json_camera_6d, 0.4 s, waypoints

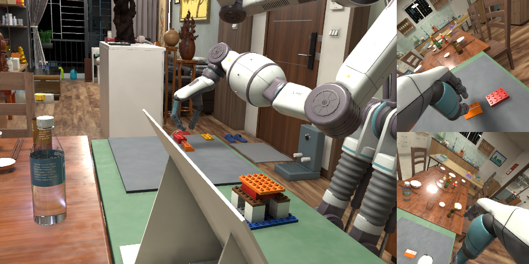R -88 -435 1210, -5 97 25, -98 0 -19, 119, tips 21 -14 152, 30 130 154, 6 130 155. L -39 -25 1314, -3 97 25, 93 -6 36, 12, tips 22 -42 153, 33 -74 154, 9 -74 155. Camera 398, 5 -97 -25
{"right": {"position": [-0.088, -0.435, 1.210], "rotation": [0.181, 0.258, -0.949, -0.982, 0.002, -0.187], "gripper": 0.119, "thumb": [0.021, -0.014, 0.152], "index": [0.030, 0.130, 0.154], "middle": [0.006, 0.130, 0.155]}, "left": {"position": [-0.039, -0.025, 1.314], "rotation": [-0.365, -0.247, 0.898, 0.931, -0.064, 0.361], "gripper": 0.012, "thumb": [0.022, -0.042, 0.153], "index": [0.033, -0.074, 0.154], "middle": [0.009, -0.074, 0.155]}}

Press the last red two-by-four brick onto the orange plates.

{"right": {"position": [-0.088, -0.435, 1.210], "rotation": [0.182, 0.257, -0.949, -0.982, 0.002, -0.188], "gripper": 0.119, "thumb": [0.021, -0.014, 0.152], "index": [0.030, 0.130, 0.154], "middle": [0.006, 0.130, 0.155]}, "left": {"position": [-0.064, -0.030, 1.388], "rotation": [-0.357, -0.254, 0.899, 0.933, -0.059, 0.354], "gripper": 0.012, "thumb": [0.022, -0.042, 0.153], "index": [0.034, -0.074, 0.154], "middle": [0.009, -0.074, 0.154]}}
